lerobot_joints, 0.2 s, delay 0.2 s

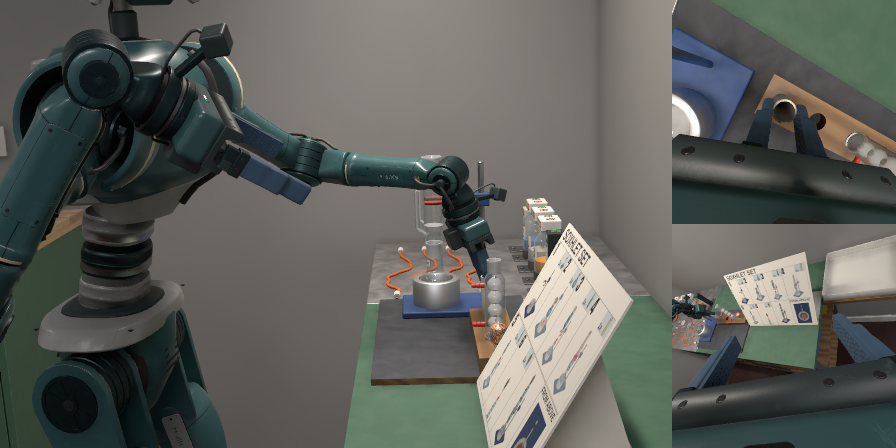R joints -14 53 64 125 -76 91 1, 339 -400 447, 70 48 -53, 40 -88 -27, 110. L joints 39 50 -45 84 -133 74 44, 541 388 112, 31 11 -94, 35 -94 0, 25. Torso joints 488. Base. Camera 546 -1320 580, -16 97 -20, 99 15 -6
{"right_j1.pos": -14.2, "right_j2.pos": 53.2, "right_j3.pos": 63.9, "right_j4.pos": 125.2, "right_j5.pos": -76.4, "right_j6.pos": 91.2, "right_j7.pos": 0.5, "right_grip.pos": 100, "left_j1.pos": 38.7, "left_j2.pos": 50.3, "left_j3.pos": -44.9, "left_j4.pos": 83.9, "left_j5.pos": -133.0, "left_j6.pos": 73.9, "left_j7.pos": 44.0, "left_grip.pos": 23, "t1.pos": 488.3, "forward.pos": 0.0, "left.pos": 0.0, "turn_left.pos": 0.0}

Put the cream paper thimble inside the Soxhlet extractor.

{"right_j1.pos": -14.2, "right_j2.pos": 53.2, "right_j3.pos": 63.9, "right_j4.pos": 125.2, "right_j5.pos": -76.4, "right_j6.pos": 91.2, "right_j7.pos": 0.5, "right_grip.pos": 100, "left_j1.pos": 41.5, "left_j2.pos": 52.1, "left_j3.pos": -43.6, "left_j4.pos": 87.8, "left_j5.pos": -130.8, "left_j6.pos": 79.1, "left_j7.pos": 44.4, "left_grip.pos": 22, "t1.pos": 488.3, "forward.pos": 0.0, "left.pos": 0.1, "turn_left.pos": 0.0}
